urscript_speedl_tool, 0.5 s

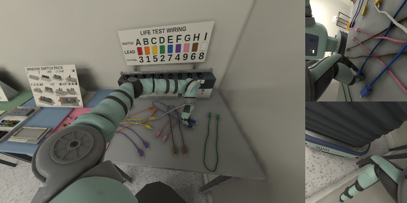R 219 965 -293, 19 88 -44, -23 47 85, 81, tips 13 -10 103, 18 89 104, 3 90 105. L 148 485 314, 31 92 -23, 59 0 80, 2, tips 13 -29 104, 13 -50 105, 6 -37 57. Base. Head 41 37. Camera 1348, -7 68 73, 99 10 0

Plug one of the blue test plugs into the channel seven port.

speedl(in_tool([0.000, 0.000, 0.000, 0.00, 0.00, 0.00]), a=5) # right
rq_move(0) # right
set_thumb([0.000, 0.000, 0.000]) # right
set_index([0.000, 0.000, 0.000]) # right
set_middle([0.000, 0.000, 0.000]) # right
speedl(in_tool([-0.018, 0.012, -0.064, -0.07, -0.01, -0.17]), a=5) # left
rq_move(255) # left
set_thumb([0.000, -0.005, -0.002]) # left
set_index([0.001, 0.006, -0.002]) # left
set_middle([0.000, -0.001, -0.007]) # left
set_base([0.000, 0.000, 0.000])
set_head([0.00, 0.00])
